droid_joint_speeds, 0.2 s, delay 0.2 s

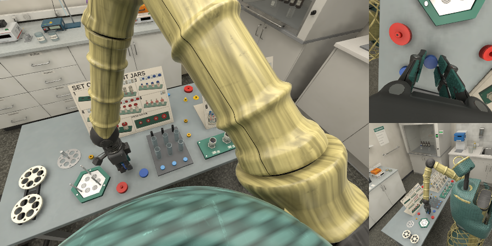R joints 129 -14 35 120 -62 -21 -2, 503 115 926, 0 0 -100, 100 9 0, 30. Torso joints 760. Base. Head -20 51. Camera 122 -25 1602, 59 -21 -78, -34 -94 0

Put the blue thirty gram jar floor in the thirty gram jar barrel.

[0.21, 0.41, -0.06, 0.28, 0.05, -0.08, -0.13, 1.00, -0.004, 0.000, 0.000, 0.00, 0.00, 0.00]
